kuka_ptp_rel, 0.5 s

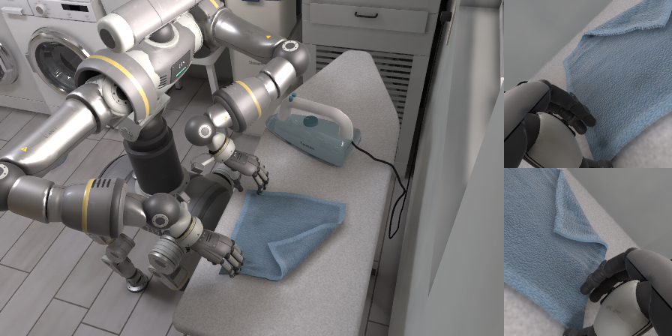R joints 50 95 -41 123 -111 38 -154, 557 -363 907, 5 1 -100, 97 25 5, 37, tips 12 15 105, 18 64 105, 4 64 105, -10 65 102, -23 66 91. L joints 112 -7 -99 107 53 -108 126, 503 -150 908, 5 2 -100, -97 -24 -5, 37, tips 12 -15 105, 17 -64 105, 4 -64 105, -10 -65 102, -23 -66 91. Torso joints 167. Camera 955 -814 1784, -39 59 -71, 88 47 -9

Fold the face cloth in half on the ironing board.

R: PTP_REL {A1 -0.81, A2 -1.91, A3 -0.97, A4 -0.98, A5 -3.53, A6 -0.96, A7 1.42}
R: GRIP(25.1)
R: SET_thumb({thumb_x 1.1, thumb_y 11.2, thumb_z -1.1})
R: SET_index({index_x 0.0, index_y -5.5, index_z -0.7})
R: SET_middle({middle_x 0.0, middle_y -2.1, middle_z -0.3})
R: SET_ring({ring_x 0.0, ring_y -6.1, ring_z 0.0})
R: SET_little({little_x -0.1, little_y -6.5, little_z -0.1})
L: PTP_REL {A1 -4.63, A2 0.64, A3 0.81, A4 -1.32, A5 -4.88, A6 -1.17, A7 -2.79}
L: GRIP(23.7)
L: SET_thumb({thumb_x 1.0, thumb_y -11.5, thumb_z -2.0})
L: SET_index({index_x 0.0, index_y 5.0, index_z -1.5})
L: SET_middle({middle_x 0.0, middle_y 2.9, middle_z -1.1})
L: SET_ring({ring_x 0.0, ring_y 6.6, ring_z 0.1})
L: SET_little({little_x 0.0, little_y 5.8, little_z 0.0})
